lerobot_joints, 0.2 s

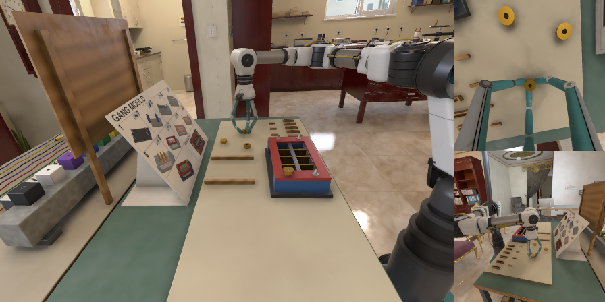R joints 88 84 -77 93 -91 93 -116, 479 -500 26, 0 0 -100, 57 -82 1, 20, tips 0 -16 198, 15 10 199, -14 7 199. Torso joints 257. Base. Camera 641 392 417, -7 -88 -47, -99 12 -6
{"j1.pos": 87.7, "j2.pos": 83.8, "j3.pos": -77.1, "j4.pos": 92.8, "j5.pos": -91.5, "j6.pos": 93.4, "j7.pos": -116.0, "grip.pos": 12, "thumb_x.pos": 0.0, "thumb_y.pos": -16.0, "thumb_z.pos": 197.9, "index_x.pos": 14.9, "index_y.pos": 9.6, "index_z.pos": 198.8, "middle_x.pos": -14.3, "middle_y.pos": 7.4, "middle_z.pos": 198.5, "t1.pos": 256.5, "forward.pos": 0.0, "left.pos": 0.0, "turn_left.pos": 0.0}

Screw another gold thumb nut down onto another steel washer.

{"j1.pos": 88.1, "j2.pos": 83.6, "j3.pos": -76.8, "j4.pos": 92.6, "j5.pos": -91.4, "j6.pos": 94.1, "j7.pos": -116.6, "grip.pos": 3, "thumb_x.pos": 0.0, "thumb_y.pos": 2.0, "thumb_z.pos": 191.5, "index_x.pos": -9.4, "index_y.pos": -5.5, "index_z.pos": 187.6, "middle_x.pos": 9.7, "middle_y.pos": -4.4, "middle_z.pos": 188.6, "t1.pos": 256.5, "forward.pos": -0.1, "left.pos": -0.1, "turn_left.pos": 0.0}
